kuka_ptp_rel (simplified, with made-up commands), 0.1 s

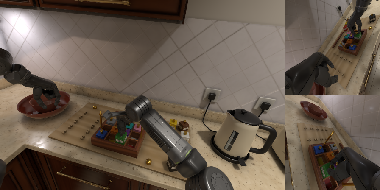R joints 86 30 -63 99 75 -78 27, 506 -30 114, -4 7 -100, 76 65 1, 2, tips 16 33 124, 16 55 126, 6 45 63, -10 43 56, -22 42 51. L joints 115 65 -77 107 99 -83 17, 443 262 223, 0 0 -100, -87 50 0, 14, tips 15 -26 124, 15 -68 125, 7 -43 74, -10 -40 66, -22 -39 59. Torso joints 275. Base. Camera 46 -227 588, 85 20 -49, 28 -96 8

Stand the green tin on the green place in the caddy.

R: PTP_REL {A1 -0.91, A2 0.15, A3 -0.31, A4 0.20, A5 -0.73, A6 0.70, A7 -0.10}
R: GRIP(0.0)
L: GRIP(14.7)
